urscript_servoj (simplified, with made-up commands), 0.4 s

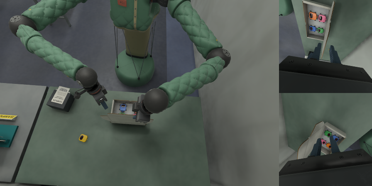R joints 90 29 -87 96 83 -75 -69, 848 28 198, 23 24 -94, -63 -70 -34, 28. L joints 81 42 -65 89 95 -92 -37, 878 211 269, 4 -34 -94, 99 12 0, 28. Torso joints 582. Base. Camera 1051 250 922, -40 -6 -92, -21 98 2
right: servoj([1.5728, 0.5029, -1.5138, 1.6814, 1.4421, -1.3020, -1.2103])
right: rq_move(190)
left: servoj([1.4112, 0.7415, -1.1331, 1.5551, 1.6517, -1.6138, -0.6478])
left: rq_move(191)
set_torso([0.582])
set_base([0.000, 0.000, 0.0000])

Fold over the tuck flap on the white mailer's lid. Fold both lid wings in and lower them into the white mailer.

right: servoj([1.5343, 0.5052, -1.4322, 1.5078, 1.7056, -1.3287, -0.9540])
left: servoj([1.4190, 0.7464, -1.1496, 1.5561, 1.6594, -1.6033, -0.6497])
set_torso([0.583])
set_base([0.000, 0.000, -0.0005])
